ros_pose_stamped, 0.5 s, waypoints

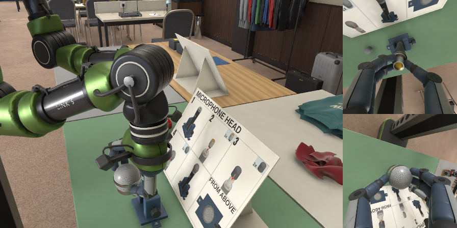R 347 -334 268, -27 47 -84, -40 74 54, 43, tips 0 -32 145, 12 28 146, -12 29 146. L 405 -174 196, -1 2 -100, -23 -97 -2, 14, tips 0 16 145, 12 -15 146, -12 -16 146. Base. Camera 333 -773 632, 19 86 -46, 98 -21 1
right_pose: {position: {x: 0.3465, y: -0.3336, z: 0.2684}, orientation: {x: 0.239, y: -0.929, z: -0.272, w: 0.076}}
right_gripper: {position: 0.0432}
right_thumb: {thumb_x: 0.0000, thumb_y: -0.0317, thumb_z: 0.1449}
right_index: {index_x: 0.0115, index_y: 0.0284, index_z: 0.1456}
right_middle: {middle_x: -0.0115, middle_y: 0.0288, middle_z: 0.1459}
left_pose: {position: {x: 0.4045, y: -0.1735, z: 0.1963}, orientation: {x: -0.993, y: 0.114, z: 0.007, w: 0.009}}
left_gripper: {position: 0.0143}
left_thumb: {thumb_x: 0.0000, thumb_y: 0.0159, thumb_z: 0.1450}
left_index: {index_x: 0.0115, index_y: -0.0155, index_z: 0.1461}
left_middle: {middle_x: -0.0115, middle_y: -0.0156, middle_z: 0.1460}
base: {forward: 0.0000, left: 0.0000, turn_left: 0.000}

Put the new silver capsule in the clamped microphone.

right_pose: {position: {x: 0.3465, y: -0.3334, z: 0.2687}, orientation: {x: 0.239, y: -0.929, z: -0.272, w: 0.076}}
right_gripper: {position: 0.0285}
right_thumb: {thumb_x: 0.0000, thumb_y: -0.0037, thumb_z: 0.1365}
right_index: {index_x: 0.0115, index_y: 0.0073, index_z: 0.1394}
right_middle: {middle_x: -0.0115, middle_y: 0.0082, middle_z: 0.1397}
left_pose: {position: {x: 0.4047, y: -0.1734, z: 0.1941}, orientation: {x: -0.993, y: 0.114, z: 0.006, w: 0.008}}
left_gripper: {position: 0.0238}
left_thumb: {thumb_x: 0.0000, thumb_y: 0.0214, thumb_z: 0.1454}
left_index: {index_x: 0.0115, index_y: -0.0216, index_z: 0.1464}
left_middle: {middle_x: -0.0115, middle_y: -0.0209, middle_z: 0.1463}
base: {forward: 0.0001, left: 0.0000, turn_left: 0.000}
